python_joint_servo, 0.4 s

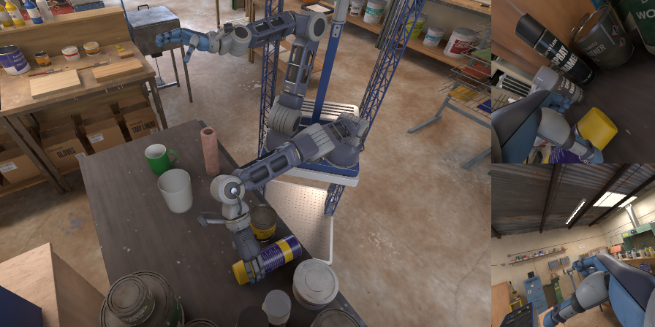R joints 19 -31 -24 121 48 -17 5, 440 -463 460, 92 -35 -17, -26 -88 39, 81, tips 13 -10 103, 18 89 104, 3 90 105, -11 90 102. L joints -24 61 31 35 -69 84 85, 845 -148 83, 6 6 -100, -75 -66 -9, 81, tips 13 10 103, 18 -89 104, 3 -89 105, -11 -90 102. Torso joints 649. Camera 1144 -75 803, -67 -16 -73, -24 97 0
right.servo_j([0.339, -0.544, -0.416, 2.120, 0.835, -0.295, 0.091])
right.gripper.move(0.081)
right.move_thumb(0.013, -0.010, 0.103)
right.move_index(0.018, 0.089, 0.104)
right.move_middle(0.003, 0.090, 0.105)
right.move_ring(-0.011, 0.090, 0.102)
left.servo_j([-0.426, 1.065, 0.546, 0.603, -1.203, 1.470, 1.491])
left.gripper.move(0.081)
left.move_thumb(0.013, 0.010, 0.103)
left.move_index(0.018, -0.089, 0.104)
left.move_middle(0.003, -0.089, 0.105)
left.move_ring(-0.011, -0.090, 0.102)
torso.move(0.649)

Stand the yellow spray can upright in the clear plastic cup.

right.servo_j([0.338, -0.544, -0.417, 2.120, 0.835, -0.296, 0.092])
left.servo_j([-0.428, 1.076, 0.543, 0.598, -1.205, 1.462, 1.496])
